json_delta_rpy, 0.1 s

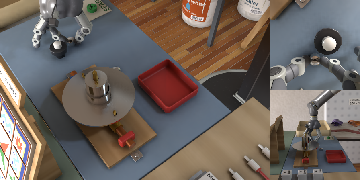R 641 -357 864, 0 0 -100, 73 -69 0, 19, tips 0 -22 176, 30 95 176, 0 20 178, -30 94 177. Camera 890 298 1515, -36 -47 -80, -80 60 0

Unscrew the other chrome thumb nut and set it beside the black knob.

{"arm": {"position": {"x": 0.1, "y": -0.3, "z": 0.6}, "grip": 0.03, "thumb": {"thumb_x": 0.0, "thumb_y": -2.0, "thumb_z": 1.6}, "middle": {"middle_x": 0.0, "middle_y": 3.2, "middle_z": 1.7}}}
